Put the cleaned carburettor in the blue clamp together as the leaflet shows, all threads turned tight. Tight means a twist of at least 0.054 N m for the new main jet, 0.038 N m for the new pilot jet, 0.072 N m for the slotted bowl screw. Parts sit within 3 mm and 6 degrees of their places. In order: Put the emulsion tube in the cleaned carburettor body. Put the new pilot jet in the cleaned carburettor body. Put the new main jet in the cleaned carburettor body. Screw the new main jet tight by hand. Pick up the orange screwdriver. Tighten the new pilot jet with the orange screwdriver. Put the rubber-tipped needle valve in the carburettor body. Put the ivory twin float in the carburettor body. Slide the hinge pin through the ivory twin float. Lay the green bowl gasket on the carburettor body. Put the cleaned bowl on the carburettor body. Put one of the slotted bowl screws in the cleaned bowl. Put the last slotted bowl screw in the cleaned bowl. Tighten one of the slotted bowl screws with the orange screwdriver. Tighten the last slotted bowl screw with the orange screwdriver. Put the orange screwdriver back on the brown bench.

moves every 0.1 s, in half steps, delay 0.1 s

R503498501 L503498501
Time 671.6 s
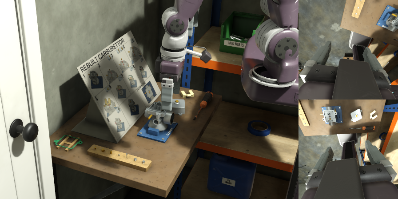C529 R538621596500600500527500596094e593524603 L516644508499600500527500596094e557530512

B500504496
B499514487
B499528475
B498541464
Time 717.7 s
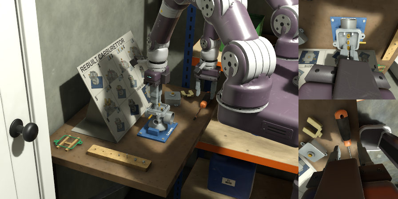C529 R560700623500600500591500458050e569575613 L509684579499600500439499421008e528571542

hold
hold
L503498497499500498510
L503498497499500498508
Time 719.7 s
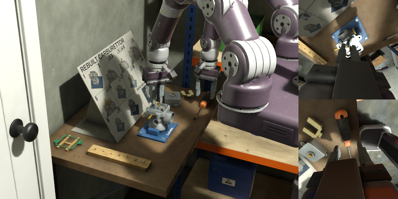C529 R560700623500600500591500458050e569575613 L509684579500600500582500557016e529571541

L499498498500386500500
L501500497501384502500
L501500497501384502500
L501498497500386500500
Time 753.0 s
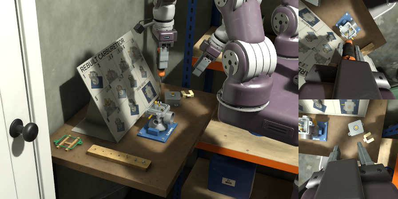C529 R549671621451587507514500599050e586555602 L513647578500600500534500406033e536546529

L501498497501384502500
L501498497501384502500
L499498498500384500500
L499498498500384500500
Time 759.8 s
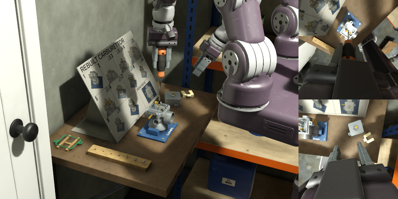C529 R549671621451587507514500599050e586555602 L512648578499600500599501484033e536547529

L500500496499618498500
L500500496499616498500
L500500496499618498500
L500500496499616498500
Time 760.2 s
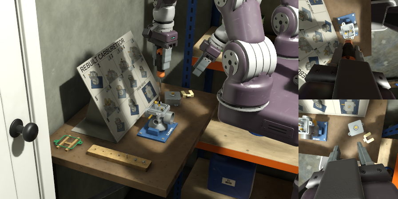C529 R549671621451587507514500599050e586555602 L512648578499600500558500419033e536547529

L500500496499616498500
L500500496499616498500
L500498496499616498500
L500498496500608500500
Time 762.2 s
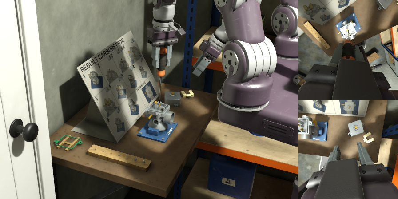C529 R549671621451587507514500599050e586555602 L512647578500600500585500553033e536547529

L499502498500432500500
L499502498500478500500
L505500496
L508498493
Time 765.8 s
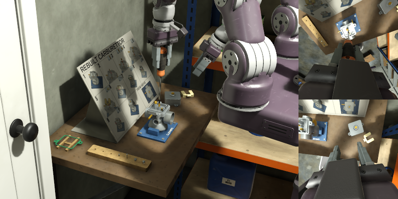C529 R549671621451587507514500599050e586555602 L512647578500600500570500572033e536547529

L501498497501384502500
L499498498501384502500
L499500496501392502500
L499502496501430502500
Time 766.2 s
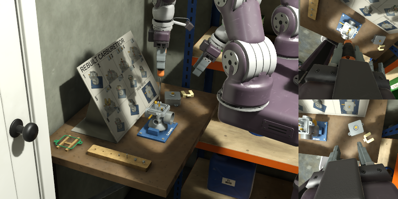C529 R549671621451587507514500599050e586555602 L512647578500600500500500600033e536547529

L500502496500474500500
L506500498500494500500
L508500499
L508500499
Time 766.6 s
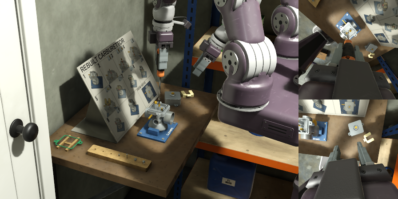C529 R549671621451587507514500599050e586555602 L513648578499600499478500598033e537547529

L506500498501502497500
L501500497501510497500
L496502495501518497500
L496502495501514497500
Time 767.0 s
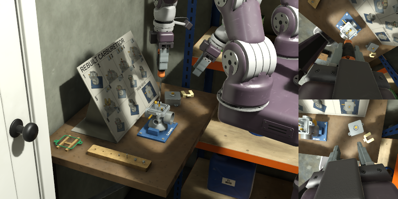C529 R549671621451587507514500599050e586555602 L513648578500600500485500599033e536547529

L499500496
hold
hold
L501500497500550500508
L501500497500600500500
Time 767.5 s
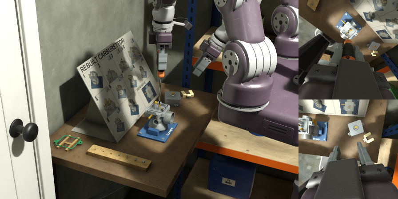C529 R549671621451587507514500599050e586555602 L512648578500600500488500599033e536547529

L501500497502616499500
L501500497501618497500
L502500499499618498508
L502500499499618498500
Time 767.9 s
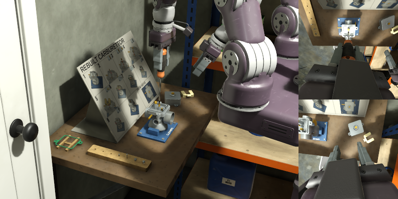C529 R549671621451587507514500599050e586555602 L512648578500600500564500576034e536547529

L501500497502620499508
L501500497502618499500
L501500497501618497500
L501498497501618497500
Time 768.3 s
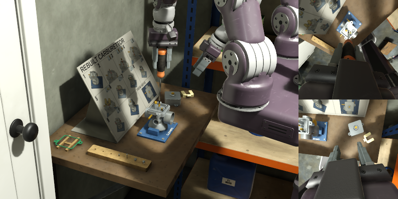C529 R549671621451587507514500599050e586555602 L512648578499600500600501498033e536547529

L501498497500616500497
L501498497500616500500
L501498497499618498496
L501498497499610498508
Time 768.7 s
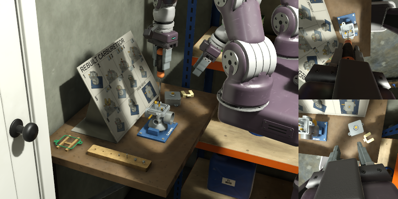C529 R549671621451587507514500599050e586555602 L512648578499600500561500421033e536547529

L503498497502572499508
L502498495502528499500
L500498496500506500500
hold
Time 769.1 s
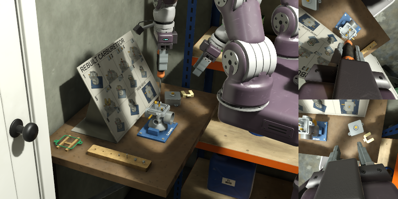C529 R549671621451587507514500599050e586555602 L513648578500600500513500401033e536547529

hold
hold
R487496479500496500465 L501492497500494500490
R475492465504494499500 L501484497500488500500
R473492465512498493500 L499472496500490500500
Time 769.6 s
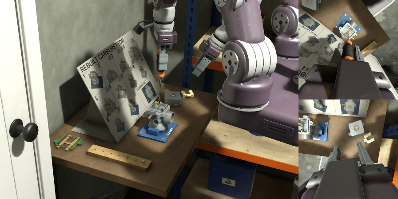C529 R547671620451587507513500599041e585555601 L513648578500600500514500401033e536547529

R480494471519504488500 L498466490500492500500
R484494476522506485500 L490466465500476500500
R480494471521502487500e499504427 L481472437500456500500
R461492445510492498500e488500449 L474486413500442500500e494470448
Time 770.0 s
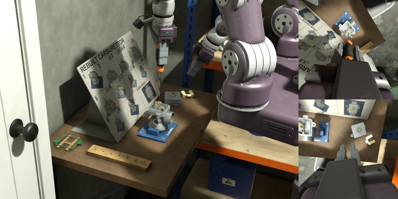C529 R541670613459589520514484598015e583554583 L511641573500600500531500405033e537541522

R441488422499482507500 L470498398498430501500e489468451
R432490415492476512500 L466504395498422501500
R433498413490476513500 L466508395498420501500
R434502410488476513500 L466506395498418501500
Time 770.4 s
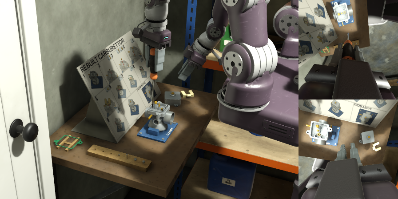C529 R530668599454588515503484599015e578554578 L505641554500600501570500429033e535536513

R434504410487478512500 L470504393498416501500
R437512413487480512500 L471504395498414501500
R438518415487482512500 L469504396498412501500
R437524418490484508500 L466504395498410501500
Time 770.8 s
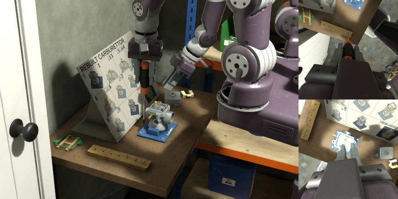C529 R516670579446584501488491599015e569557572 L497642532500600501599500485033e533533502

R438530419492488507500 L466506395498408501500
R440536421495492509500 L468506394498406501500
R443538424495496509500 L469504396498408501500
R445544427497498508500 L469504396498408501500
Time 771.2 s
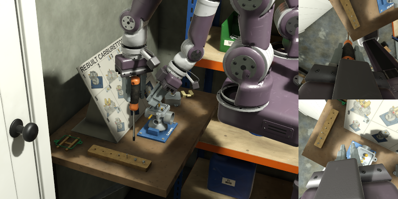C529 R501677561442581491479495598015e559566564 L489644509500600501585499552033e530532492

R446548431497498508500 L470504398496408500500
R446552431495498509500 L468504399496408500500
R446554435495500509500 L468504403498412501500
R448554435495502509500 L475504417498428501500
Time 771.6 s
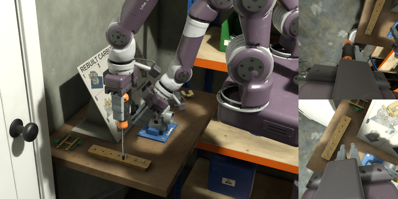C529 R487689543438577488477497597015e550584551 L481645483500600501523499597033e524534479

R451552436494504507500 L485502441498450501500
R460542449494502507500 L493500471498474501500
R474528467496502506500 L499498492498492501500
R488514486
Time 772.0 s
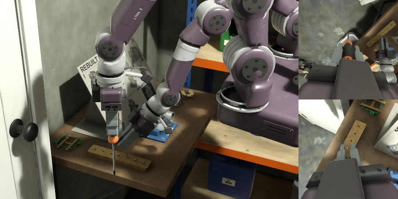C529 R477699531435574487479499598015e548596545 L477646472500600501492499600033e522535476

R497504497
hold
hold
hold
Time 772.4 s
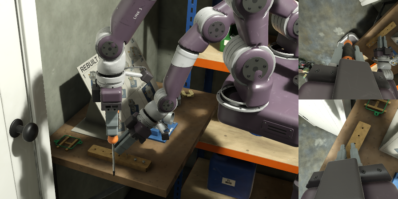C529 R475701529433573487480500598015e547599544 L477646472500600500492500600033e522535476

hold
R501498504 L505496502
R502498506 L506496504
hold
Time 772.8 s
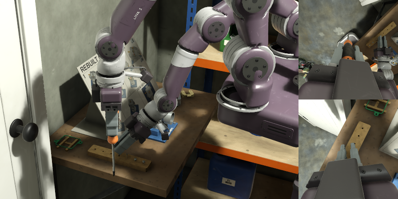C529 R475701529433573487480500598015e547599544 L477646472500600500492500600033e522535476

hold
L503498501
hold
R501502502
R493508505
R491514506
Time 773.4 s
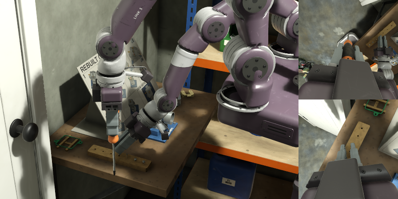C529 R475702530433573487480500598015e546600545 L477646473500600500492500600033e522535476

R497516503498498501500
R501510502
hold
hold
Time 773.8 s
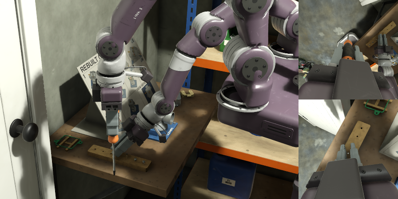C529 R473705530433573485479500598015e546603545 L477646473500600500492500600033e522535476

R503498501500500500497
hold
R503498501500500500497
hold
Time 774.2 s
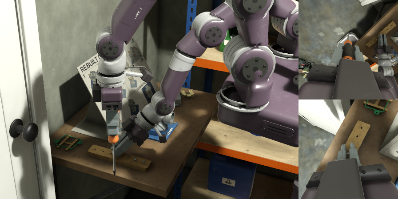C529 R473705530434573485479500598012e546603545 L477646473500600500492500600033e522535476

R502498499500500500497
hold
R503498501501500502497
hold
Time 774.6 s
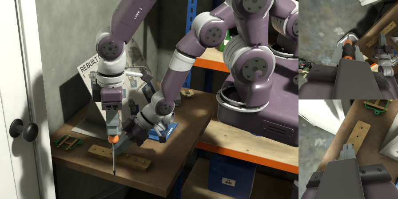C529 R473705530434573485479500598000e546603545 L477646473500600500492500600033e522535476

hold
hold
hold
R504498499
hold
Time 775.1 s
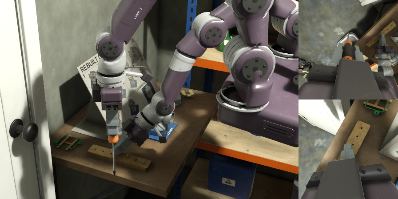C529 R473705530433573486479500598000e546603545 L477646473500600500492500600033e522535476

hold
hold
hold
R503490501500500500515
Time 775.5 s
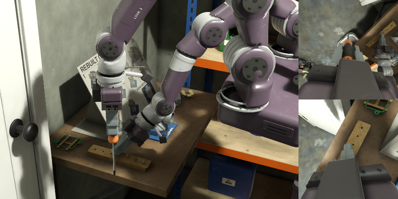C529 R473705530433573486479500598000e546603545 L477646473500600500492500600033e522535476

R504484500
R508484499
R512486497
R510492498
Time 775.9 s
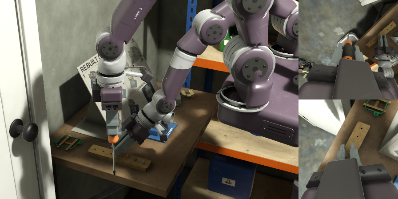C529 R474703530433573486479500598015e547600545 L477646473500600500492500600033e522535476

R504496499
hold
hold
R504498499492512497500
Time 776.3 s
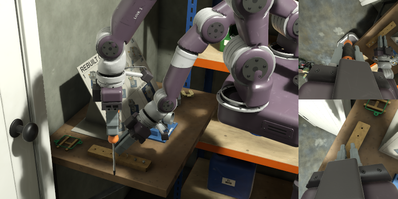C529 R475702530433573486479500598015e547600545 L477646473500600500492500600033e522535476

R504500499484524491500
R504502499484530491500
R502500499486534493500
R501498502497532497500
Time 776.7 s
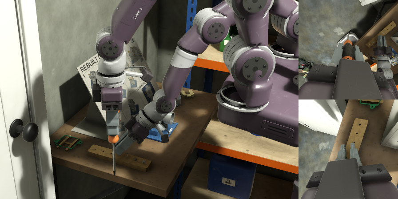C529 R475703529435575490498511599015e547599543 L477646473500600500492500600033e522535476

R500498504510526503500
R501498508517522504500
R504498509517522504500
R503498507512518504500
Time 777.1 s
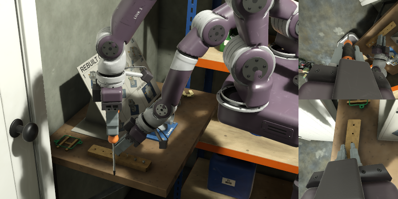C529 R475703530434574510519504598015e545599535 L477646473500600500492500600033e522535476

R504498505510514503500
hold
hold
hold
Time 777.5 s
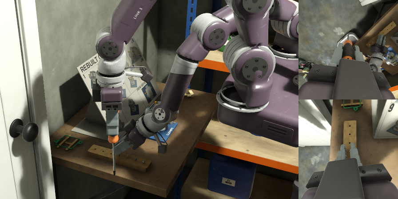C529 R475703530434573517525500597015e544600532 L477646473500600500492500600033e522535476

R503502501
R504508500
R504510499
R502508499
hold
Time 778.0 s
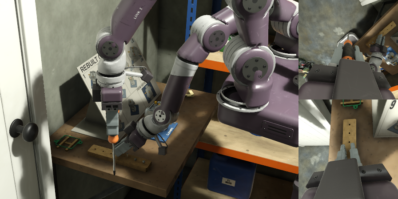C529 R475704530434573517525500597015e544602532 L477646473500600500492500600033e522535476

R503498501
hold
R503498501500500500497
hold
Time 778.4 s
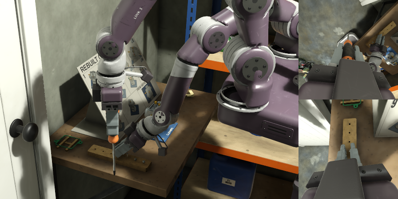C529 R475705530434573517525500597013e544602532 L477646473500600500492500600033e522535476

R503498501500500500497
hold
R502498499500500500497
hold
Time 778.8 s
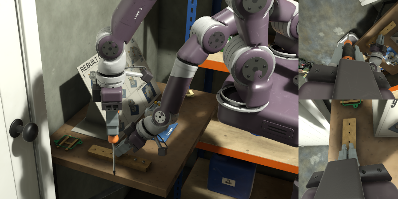C529 R475705530434573517525500597004e544602532 L477646473500600500492500600033e522535476

R505500502
hold
hold
R503500501500500500496
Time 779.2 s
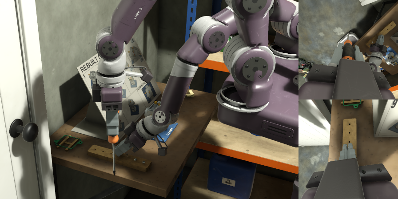C529 R475705530434573517525500597003e544602532 L477646473500600500492500600033e522535476

hold
R503498501
R503488501500500500508
R503476503
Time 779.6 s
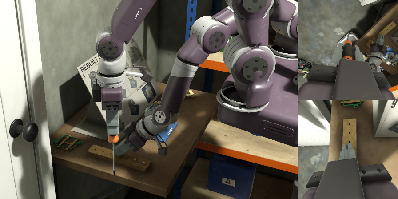C529 R475705530434573517525500597002e544602532 L477646473500600500492500600033e522535476

R510468509496496500500
R519468514488492498500
R522474517483488496500
R523480521481486497500
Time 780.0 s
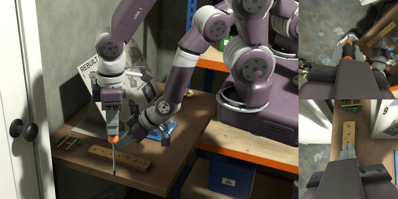C529 R478698533434575508520507598003e546593537 L477646473500600500492500600033e522535476

R528480526484488498500
R532476532490494497500
R542468550507510501500
R552458570523524504500
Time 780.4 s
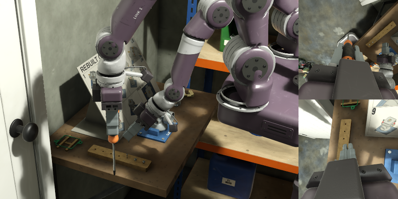C529 R484694539435576500515513598003e549588545 L477646473500600500492500600033e522535476

R559452578525524503500
R562454579518520501500
R562456579509516501500
R561456577504512500500
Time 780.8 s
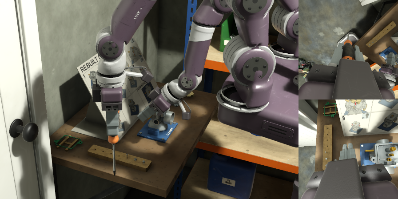C529 R497684555435574520530501595003e553577547 L477646472500600500492500600033e522535476

R564462578502510499500e540458546
R562470574500512500500e535468544 Le502504499
R551486562501510502500
R537500543503508501500
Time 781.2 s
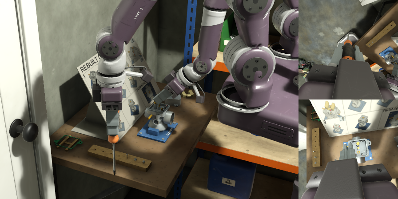C529 R510677572437573525537501593003e561568556 L477646473500600500492500600033e522536476

R520504522
hold
R503500501
R503498501
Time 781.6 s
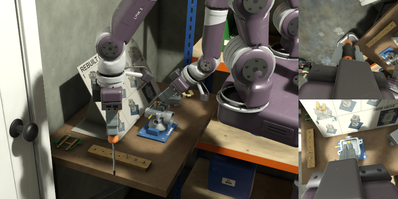C529 R513678576437573527540500592003e562568559 L477646473500600500492500600033e522535476

hold
hold
R501508502
R500516504
R500518504
